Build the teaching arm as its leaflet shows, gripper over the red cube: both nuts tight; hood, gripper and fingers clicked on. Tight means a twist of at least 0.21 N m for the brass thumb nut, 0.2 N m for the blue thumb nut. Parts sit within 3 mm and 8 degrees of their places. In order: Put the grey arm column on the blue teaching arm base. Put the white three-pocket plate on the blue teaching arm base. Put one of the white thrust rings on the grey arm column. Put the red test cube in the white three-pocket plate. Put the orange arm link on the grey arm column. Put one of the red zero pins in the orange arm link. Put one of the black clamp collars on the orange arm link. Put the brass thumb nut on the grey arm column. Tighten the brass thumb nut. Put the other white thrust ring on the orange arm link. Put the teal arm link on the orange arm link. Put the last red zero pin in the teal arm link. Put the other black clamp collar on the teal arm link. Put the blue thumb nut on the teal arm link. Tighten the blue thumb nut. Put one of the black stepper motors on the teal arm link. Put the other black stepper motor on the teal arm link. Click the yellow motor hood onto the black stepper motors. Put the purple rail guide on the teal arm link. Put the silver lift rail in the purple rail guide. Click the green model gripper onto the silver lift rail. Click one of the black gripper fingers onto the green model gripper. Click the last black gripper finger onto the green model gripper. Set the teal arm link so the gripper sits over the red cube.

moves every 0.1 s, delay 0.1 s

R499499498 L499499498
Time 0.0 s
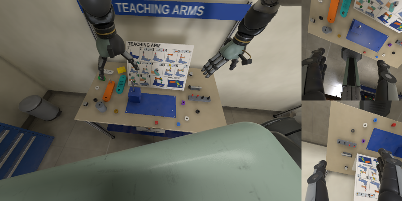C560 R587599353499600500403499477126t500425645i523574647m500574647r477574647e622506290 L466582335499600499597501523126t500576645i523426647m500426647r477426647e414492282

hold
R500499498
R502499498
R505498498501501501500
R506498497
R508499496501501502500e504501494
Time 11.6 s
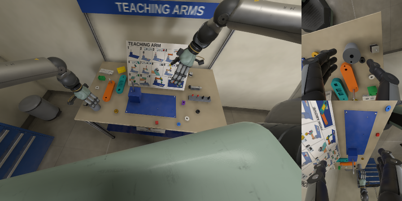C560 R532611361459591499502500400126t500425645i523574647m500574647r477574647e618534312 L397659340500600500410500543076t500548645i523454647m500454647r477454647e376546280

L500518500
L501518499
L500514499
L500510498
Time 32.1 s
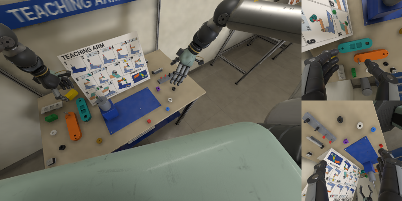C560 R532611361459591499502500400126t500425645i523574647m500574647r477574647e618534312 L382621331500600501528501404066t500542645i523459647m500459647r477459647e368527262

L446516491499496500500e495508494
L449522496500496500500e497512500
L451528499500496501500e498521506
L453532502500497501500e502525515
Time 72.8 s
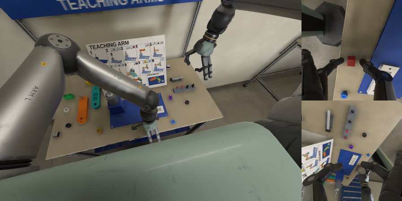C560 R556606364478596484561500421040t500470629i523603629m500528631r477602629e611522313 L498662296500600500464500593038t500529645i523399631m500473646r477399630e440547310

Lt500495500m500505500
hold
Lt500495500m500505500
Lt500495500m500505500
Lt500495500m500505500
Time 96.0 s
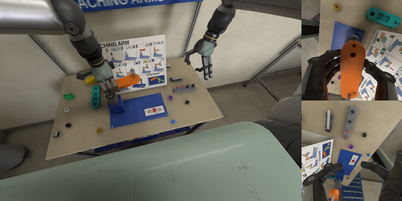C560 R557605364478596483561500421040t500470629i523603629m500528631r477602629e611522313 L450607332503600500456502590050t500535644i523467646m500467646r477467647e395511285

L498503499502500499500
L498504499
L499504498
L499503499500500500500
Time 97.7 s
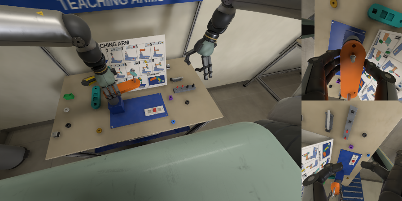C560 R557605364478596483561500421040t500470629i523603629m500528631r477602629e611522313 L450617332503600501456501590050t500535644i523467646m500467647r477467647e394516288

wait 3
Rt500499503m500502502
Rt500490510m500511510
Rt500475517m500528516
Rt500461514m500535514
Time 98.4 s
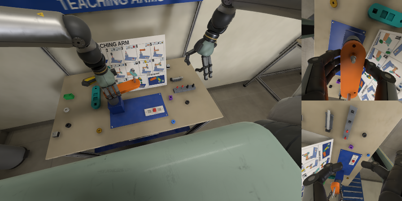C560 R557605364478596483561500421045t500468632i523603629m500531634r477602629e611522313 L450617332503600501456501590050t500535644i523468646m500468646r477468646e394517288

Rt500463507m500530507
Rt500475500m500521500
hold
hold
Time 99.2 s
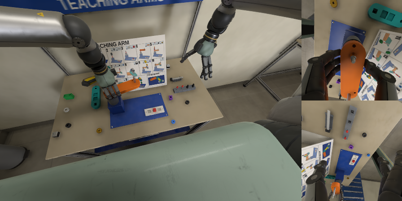C560 R556606364478596483559500419126t500426645i523603629m500573647r477602629e611522313 L450617332503600501456501590050t500536645i523468646m500468646r477467647e394517288

R498509500497519497500t500511500m500489500e498505504
R498511501496525496500t500509500m500489500e498505504 Lt500500499i500499500m500499500r500499500
R497512501494531495500t500508500m500489500 Li500499500m500499500r500499500
R497513500493535494500t500506499m500489499 Lt500504500i500495500m500495500r500495500
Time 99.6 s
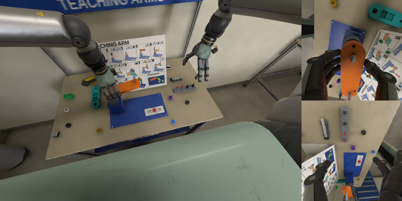C560 R556610365478596484534493406106t500437646i523603629m500560647r477602629e611525314 L450617333503600501456501590054t500538645i523466646m500466647r477466647e394517288

R497513501493537494500t500506499m500489499 L499499499t500506500i500493500m500493500r500493500
R497512501494537495500t500506500m500489500 L499495499i500494500m500495500r500494500
R497511500493537495500t500507500m500489500 L499491498t500503500i500497500m500497500r500497500
R497511500493537494500t500508500m500489500e497507505 L497485497t500501501e501490495
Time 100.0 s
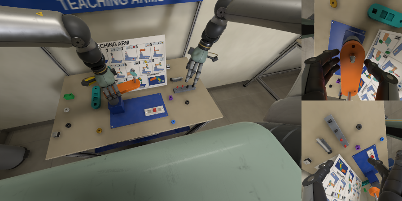C560 R555616366478597486479482404086t500444645i523603629m500547646r477602629e612530315 L450616333504600501456501590064t500542644i523460646m500460647r477460647e394516287

R497511500493537494500t500509500m500488500e496506505 L491482497500501500500
R497511500493537495500t500509500m500488500e498508504 L478485497500503499500
R497511501494538496500t500509500m500488500e499510503 L466490496500505497500t500499500
R497510501494538496500t500509500m500489500e499510503 L455494496500507496500
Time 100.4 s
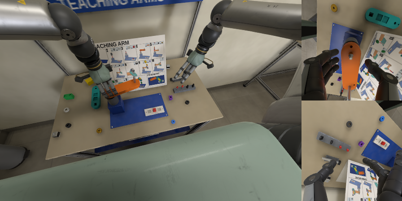C560 R554622367479597488429476433064t500452645i523603629m500534647r477602629e611533316 L445610332504600501458501591066t500543645i523459646m500460647r477460647e391512283

R497510500493538496500t500509500m500495500e497508504 L447496495501508496500
R498511500493538496500t500510500m500496500e497509504 L445496495501510495500
R498511500493538496500t500511500 L444495494501511494500
R498511500494538496500t500512499 L444495495501511494500
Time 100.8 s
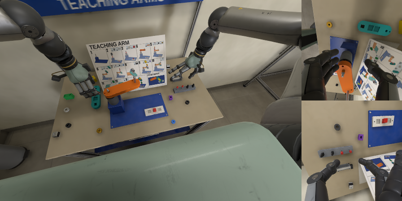C560 R553627368479597490404478485046t500462645i523603629m500525647r477602629e612537317 L424608331511599501470503595065t500542645i523459646m500460647r477460647e378514269

R498512501494537496500t500501499m500498499 L445496495502511494500
R498512501494537497500t500504499i500498502m500492498r500498502 L448496495502510495500
R498512501493538497500t500502500i500500501m500500501r500501500 L450496495502510496500e489511486
R498513501493537497500t500504500m500501501 L455496496502508497500e493509492
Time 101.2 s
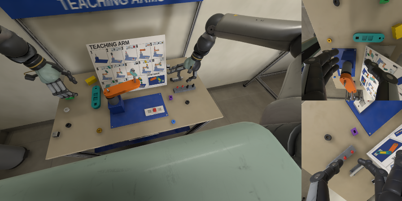C560 R552632368480598492411485542035t500469645i523602629m500522646r477602629e612542318 L401606329521598501486502599065t500542645i523459646m500460647r477460647e369518256

R498513501494536498500t500504500 L461497496502506497500e497503496
R499512501495533498500t500501500m500500499 L468497497501505498500
R499511500496528498500t500503499m500494498r500499500 L475498497501504499500
R499510501497523498500t500501500m500501500r500501499e497505504 L482498497
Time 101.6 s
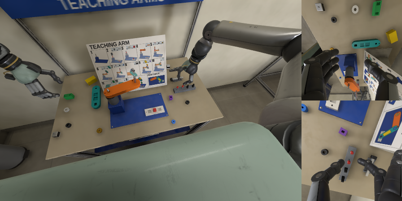C560 R551638369480598494445494584032t500473645i523601630m500522647r477602630e612546319 L383605327527596501497500600065t500542645i523459646m500460647r477460647e366520252

R499509500497518499500m500500501r500501499e495504503 L488498498500501500500
R499506500498513500500t500504499i500500499m500497499r500502499e496502502 L495499499500501500500
R499504500499508500500t500502501i500502498m500502501r500503497e496503502 L499499499
R500500500500504500500r500502498
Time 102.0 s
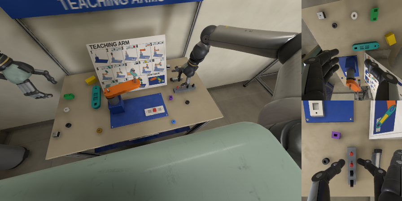C560 R551642370480598495471499596029t500474644i523601631m500520646r477600631e611547320 L377604327528596500499500600065t500542645i523459646m500460647r477460647e366520252

Rt500500501i500503498m500504501
Ri500504496
Ri500502498
R500500499
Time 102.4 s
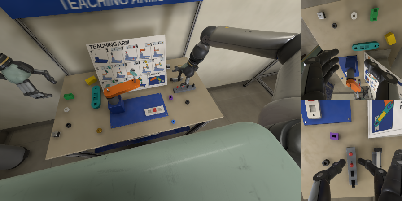C560 R550643370480598495475500597029t500475645i523601630m500522647r477602629e611548320 L377604327527596500499500600065t500542645i523459646m500460647r477460647e366520252

hold
hold
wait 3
R501499499 L502499499
R502499499
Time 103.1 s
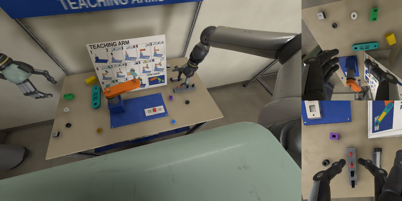C560 R550643370480598495475499597030t500475645i523603629m500523647r477602629e611548319 L377604327527596500499500600065t500542645i523459646m500460647r477460647e366520252

hold
hold
hold
R499503498
R498508498
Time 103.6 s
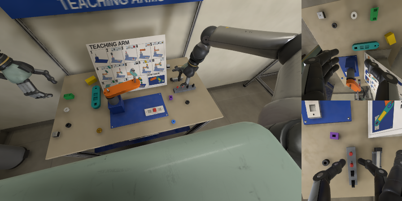C560 R551643370480598495475500597030t500475645i523603629m500523647r477602629e611548319 L378604327527596500499500600065t500542645i523459646m500460647r477460647e366520252

R497513497499500500500
R496517497
R496516497
R498513498
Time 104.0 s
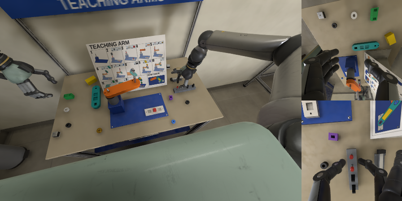C560 R549649369480598494475501597030t500475645i523603629m500523647r477602629e610551321 L378604327527596500499500600065t500542645i523459646m500460647r477460647e366520252

R499509498
R499507498
hold
hold
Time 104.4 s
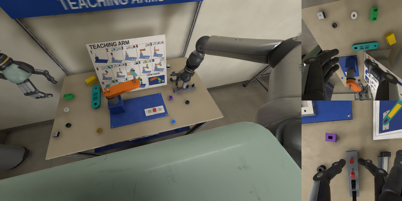C560 R548654369480598494475500597030t500475645i523603629m500523647r477602629e609553321 L378604327527596500499500600065t500542645i523459646m500460647r477460647e366520252

Rt500502500m500498500
Rt500505500m500495500
Rt500505500m500495500
Rt500505500m500495500
Rt500505500m500495500
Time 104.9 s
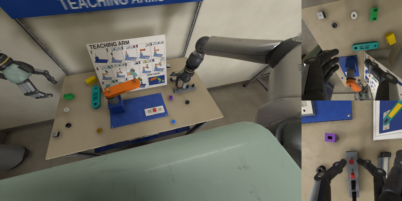C560 R548654369480598494475500597023t500479645i523603629m500519647r477602629e609553321 L378604327527596500499500600065t500542645i523459646m500460647r477460647e366520252

Rt500505500m500495500
Rt500505500m500495500
Rt500505500m500495500
Rt500505500m500495500
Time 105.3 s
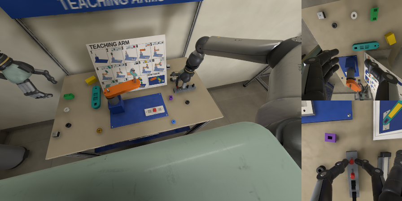C560 R548654369480598494475500597013t500484645i523603629m500514647r477602629e609553321 L378604327527596500499500600065t500542645i523459646m500460647r477460647e366520252

Rt500501499m500498499
Rt500506497i500498502m500490495r500498502
Rt500511494i500494505m500481490r500494505
Rt500516493m500476488
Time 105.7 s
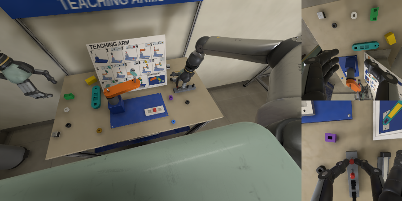C560 R548654369480598494475500597009t500486645i523602629m500512647r477602629e609553321 L378604327527596500499500600065t500542645i523459646m500460647r477460647e366520252

R500496499t500515493i500494505r500494505
R500492499i500494505m500478489r500494505
R500487499i500494505r500493505
R500485499i500493505r500493505
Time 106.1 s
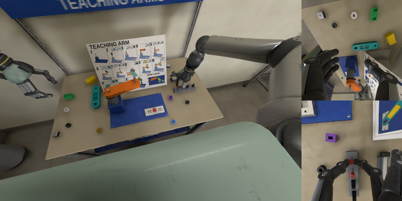C560 R548652369480598494475500597006t500487644i523596635m500511646r477596635e609553321 L378604327527596500499500600065t500542645i523459646m500460647r477460647e366520252

R501486499
R501489499r500495503
Ri500497502
hold
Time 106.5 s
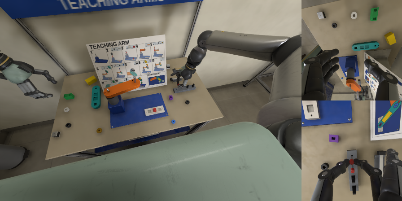C560 R548647369480598495475500597006t500487644i523589640m500511646r477589640e610551320 L378604327527596501499500600065t500542645i523459646m500460647r477460647e366520252

R501499499i500497502r500496502
hold
R499498499i500499500r500496502
R495496499500499500500
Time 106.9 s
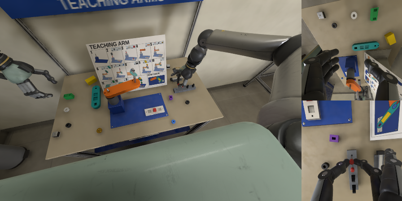C560 R548646369480598494475500597006t500487644i523586642m500511646r477584643e610551320 L378604327527596500499500600065t500542645i523459646m500460647r477460647e366520252

R490491500r500497501
R483485501500498500500i500497501r500497501
R476480502500497500500i500495502r500497501e483489512
R469474503500495500500e478485515
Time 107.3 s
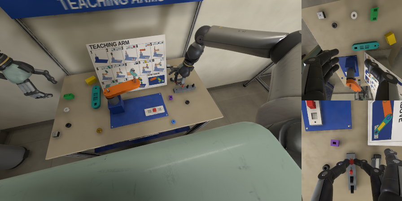C560 R542642369480598494472500596006t500487644i523584642m500511646r477580644e607549322 L378604327527596500499500600065t500542645i523459646m500460647r477460647e366520252

R463470504501494500500i500495502r500498501
R458466504501493500500e465479517
R456465503500492499500e461471516
R454466502500491500500e456468514
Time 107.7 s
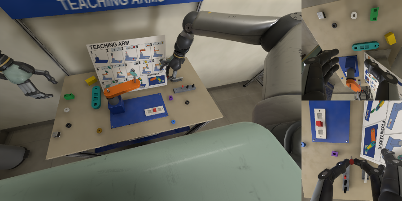C560 R526629371481598493463500593006t500487644i523579644m500511646r477578645e596542328 L378604327527596500499500600065t500542645i523459646m500460647r477460647e366520252

R453469499500491500500e457474511
R452472495500490500500e456476508
R451476491500490500500e454478506
R449479489501490500500e453482504
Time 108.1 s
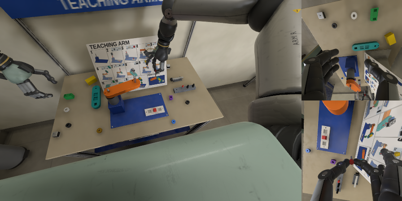C560 R505616370483598490450500587006t500487644i523578645m500511646r477578645e579529333 L378604327527596500499500600065t500542645i523459646m500460647r477460647e366520252

R449483486501490501500
R448486484500490501500
R448488482500490501500
R450489480500490501500
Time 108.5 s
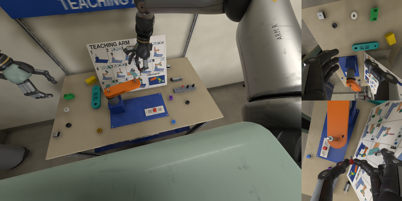C560 R481609364484598488437500578006t500487644i523578645m500511646r477578645e559523334 L378604327527596500499500600065t500542645i523459646m500460647r477460647e367520252

R450490477500490500500e451494492 L502499499
R452490475501491500500e452492489
R453490472501491501500
R456490468500492501500
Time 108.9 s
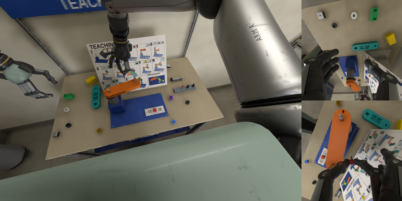C560 R459605353486598486426499568006t500487644i523578645m500511646r477578645e539520330 L378604327527596500499500600065t500542645i523459646m500460647r477460647e367520252

R460491466500492501500
R466492467500494501500
R472493469500495501500
R478494474500496501500
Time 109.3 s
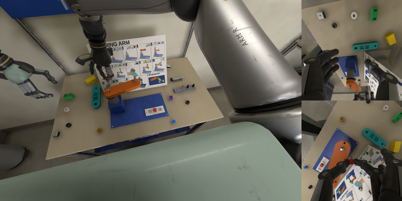C560 R442601339487598484420499559006t500487644i523578645m500511646r477578645e524519325 L378604327527596501499500600065t500542645i523459646m500460647r477460647e367520252

R482495479500497501500
R488497485500498501500
R493498489
R497498494500499500500
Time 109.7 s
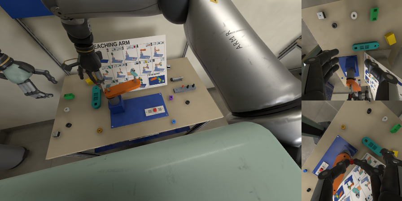C560 R435600331487598484417498556006t500487644i523578645m500511646r477578645e518519321 L378604327527596501499500600065t500542645i523459646m500460647r477460647e367520253

hold
hold
hold
hold
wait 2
